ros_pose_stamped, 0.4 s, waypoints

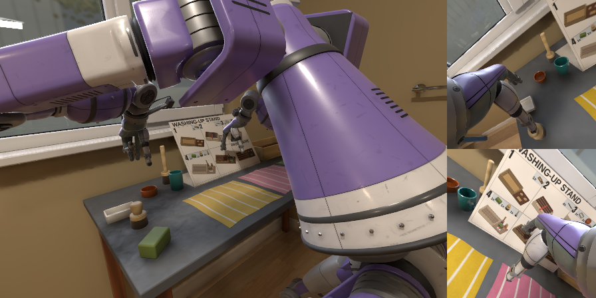R 450 -213 132, 0 0 -100, 100 -1 0, 96, tips 16 -12 123, 23 106 124, 6 106 126, -10 40 66. L 443 178 182, 0 0 -100, -100 1 0, 96, tips 15 12 123, 23 -102 126, 6 -107 125, -10 -40 66. Base. Camera -208 405 329, 74 -64 -21, -66 -74 -8
right_pose: {position: {x: 0.4497, y: -0.2125, z: 0.1324}, orientation: {x: 0.710, y: 0.704, z: -0.001, w: 0.002}}
right_gripper: {position: 0.0960}
right_thumb: {thumb_x: 0.0155, thumb_y: -0.0118, thumb_z: 0.1230}
right_index: {index_x: 0.0234, index_y: 0.1062, index_z: 0.1241}
right_middle: {middle_x: 0.0059, middle_y: 0.1063, middle_z: 0.1256}
right_ring: {ring_x: -0.0100, ring_y: 0.0399, ring_z: 0.0662}
left_pose: {position: {x: 0.4426, y: 0.1777, z: 0.1818}, orientation: {x: -0.704, y: 0.710, z: 0.001, w: 0.001}}
left_gripper: {position: 0.0960}
left_thumb: {thumb_x: 0.0153, thumb_y: 0.0123, thumb_z: 0.1229}
left_index: {index_x: 0.0235, index_y: -0.1017, index_z: 0.1256}
left_middle: {middle_x: 0.0064, middle_y: -0.1067, middle_z: 0.1253}
left_ring: {ring_x: -0.0098, ring_y: -0.0403, ring_z: 0.0659}
base: {forward: 0.0000, left: 0.0000, turn_left: 0.000}

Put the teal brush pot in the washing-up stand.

right_pose: {position: {x: 0.4497, y: -0.2131, z: 0.1322}, orientation: {x: 0.710, y: 0.704, z: -0.001, w: 0.002}}
right_thumb: {thumb_x: 0.0156, thumb_y: -0.0119, thumb_z: 0.1229}
right_index: {index_x: 0.0233, index_y: 0.1063, index_z: 0.1245}
right_middle: {middle_x: 0.0059, middle_y: 0.1065, middle_z: 0.1256}
right_ring: {ring_x: -0.0100, ring_y: 0.0397, ring_z: 0.0666}
left_pose: {position: {x: 0.4426, y: 0.1770, z: 0.1819}, orientation: {x: -0.704, y: 0.710, z: 0.002, w: 0.002}}
left_thumb: {thumb_x: 0.0156, thumb_y: 0.0120, thumb_z: 0.1233}
left_index: {index_x: 0.0238, index_y: -0.1059, index_z: 0.1239}
left_middle: {middle_x: 0.0065, middle_y: -0.1068, middle_z: 0.1253}
left_ring: {ring_x: -0.0098, ring_y: -0.0395, ring_z: 0.0664}
base: {forward: 0.0000, left: 0.0126, turn_left: 0.000}
